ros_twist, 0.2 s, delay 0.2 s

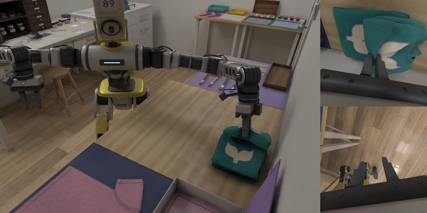R 363 -288 132, 17 4 -98, 5 -100 -3, 40. L 517 531 118, 26 7 -96, -78 60 -17, 8. Base. Camera 1152 205 660, -83 2 -56, 2 100 1

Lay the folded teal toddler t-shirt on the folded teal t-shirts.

right_twist: {linear: {x: 0.000, y: 0.000, z: 0.000}, angular: {x: 0.00, y: 0.00, z: 0.00}}
right_gripper: {position: 0.040}
left_twist: {linear: {x: 0.027, y: -0.018, z: -0.006}, angular: {x: 0.04, y: 0.00, z: 0.04}}
left_gripper: {position: 0.007}
cmd_vel: {linear: {x: 0.000, y: 0.000}, angular: {z: 0.00}}
